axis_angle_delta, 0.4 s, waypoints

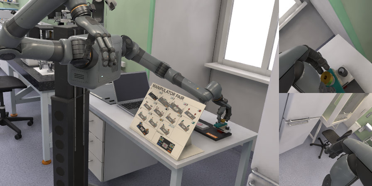R 339 -448 531, 0 0 -100, 98 -19 0, 96, tips 17 -13 122, 29 106 123, 6 107 125, -18 107 121. L 682 369 98, 0 0 -100, -51 -86 0, 40, tips 17 -19 123, 26 -75 125, 6 -76 125, -13 -41 63. Base. Camera 821 -1219 715, -37 88 -31, 91 41 7

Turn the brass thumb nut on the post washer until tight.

right position: 0.0 0.0 0.0; thumb: 0.0 0.0 0.0; index: 0.0 0.0 0.0; middle: 0.0 0.0 0.0; ring: 0.0 0.0 0.0
left position: -0.2 3.1 -0.1; gripper: 4.0; thumb: 0.0 0.0 0.0; index: 0.0 -0.1 0.0; middle: 0.0 0.0 0.0; ring: 0.0 0.1 0.3
base: 0.0 0.0 0.0
